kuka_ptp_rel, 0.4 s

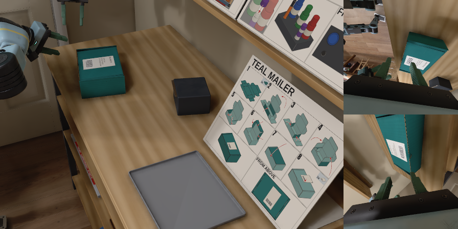R joints 134 30 -92 131 -139 72 10, 503 5 978, 74 43 -52, -57 0 -82, 50. L joints 138 34 -87 81 -57 89 -41, 556 121 1010, -13 -43 -90, 99 -5 -12, 50. Torso joints 311. Base. Camera 598 -1407 1667, 17 79 -59, 98 -21 0

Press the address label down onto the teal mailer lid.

END
